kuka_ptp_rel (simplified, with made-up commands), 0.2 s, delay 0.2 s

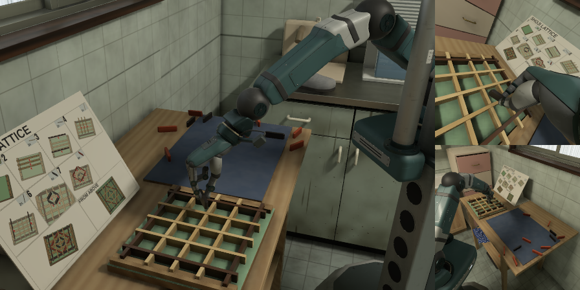R joints -99 46 78 14 14, -74 705 89, -15 7 -99, 4 100 6, 0, tips 15 38 125, 16 56 126, 6 42 63. Torso joints 545. Base. Camera -930 910 662, 86 -24 -45, -26 -96 1

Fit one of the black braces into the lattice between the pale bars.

PTP_REL {A1 -0.09, A2 0.01, A3 -0.02, A4 0.02, A5 0.02}
GRIP(0.2)
SET_base({forward 22.9, left 0.7, turn_left 3.55})
